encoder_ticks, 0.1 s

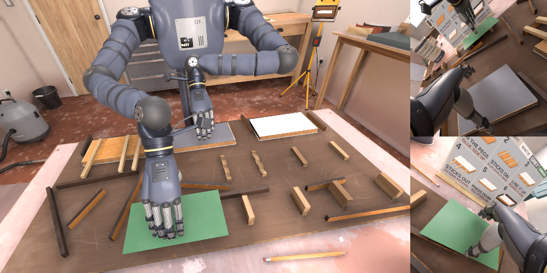R joints 69 21 -67 62 41 -66 44, 733 -157 90, -1 0 -100, 100 -7 -1, 92, tips 15 -7 125, 21 100 125, 4 100 125, -12 100 121, -28 100 105. L joints 70 12 -95 119 32 -99 101, 408 -49 72, 1 -1 -100, -100 5 -1, 96, tips 15 28 114, 21 -121 115, 4 -121 116, -12 -122 112, -28 -117 93. Torso joints 635. Base. Camera 974 -116 482, -77 12 -63, 21 98 -6
2833,2292,1290,2750,2515,1299,2545,92,15,-7,125,21,100,125,4,100,125,-12,100,121,-28,100,105,2846,2186,965,3399,2408,917,3196,96,15,28,114,21,-121,115,4,-121,116,-12,-122,112,-28,-117,93,635,0,0,2048

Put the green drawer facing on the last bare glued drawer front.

2830,2290,1289,2746,2512,1305,2545,94,15,-10,124,21,104,124,4,105,125,-12,105,121,-28,104,103,2846,2186,965,3399,2408,917,3196,96,15,28,114,21,-120,115,4,-121,116,-12,-122,112,-29,-119,91,635,0,0,2048
